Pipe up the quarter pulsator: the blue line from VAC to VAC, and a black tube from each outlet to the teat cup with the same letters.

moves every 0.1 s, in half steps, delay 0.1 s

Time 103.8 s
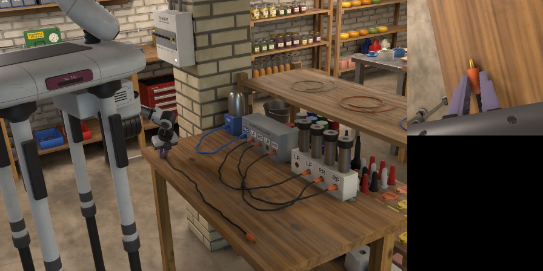C522 R441714716482590539589499545015e369622689

R502492498
R511476498
R527450499e519470508
R537432498e527458510
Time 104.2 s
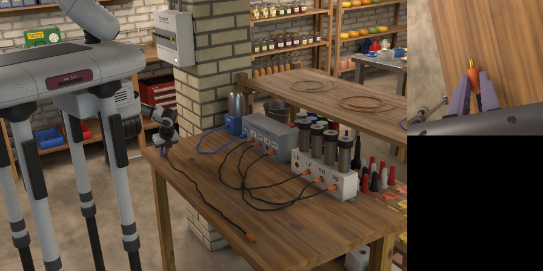C522 R442711715481590538589500546015e370621689

R548428494500506502500
R562436488500514502500
R585456483500528500500
R605480475498544500500e569492531
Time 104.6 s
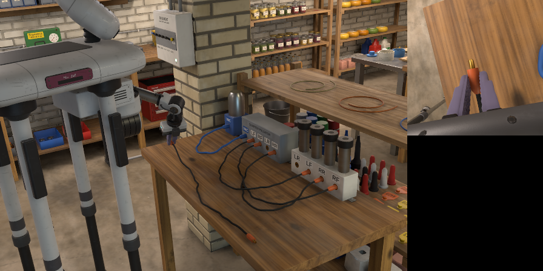C522 R454696713483590540592500539015e377613692

R621496468498554500500e583496534
R628502466500560500500e587504533
R628504464500562498500e584514528
R628506464498562498500e581514523
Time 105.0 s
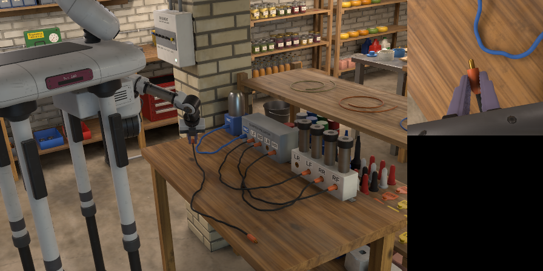C522 R481695706500590543600501498015e395613699

R630506464498562500500e584514520
R630506464498562500500e587518514
R630506464498562500500e584516509
R628506465498562498500e579514504
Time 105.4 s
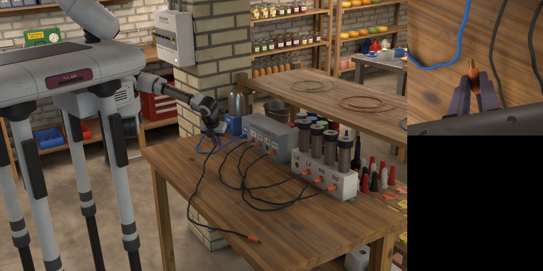C522 R509696697519591537588501453015e414616704

R623510469500560498500e575518501
R615516477500556500500e572524499
R597526494498548500500e558530498
R576534508498538498500
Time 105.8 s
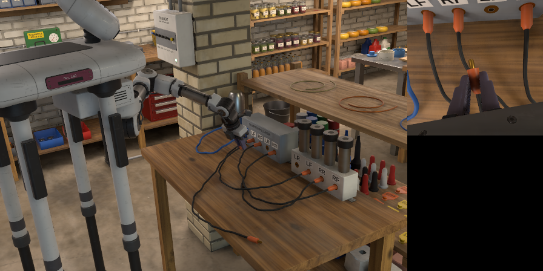C522 R535699691533591526560501420015e431620704

R550530515500526498500
R528524514500514500500
R510512510500506500500
hold
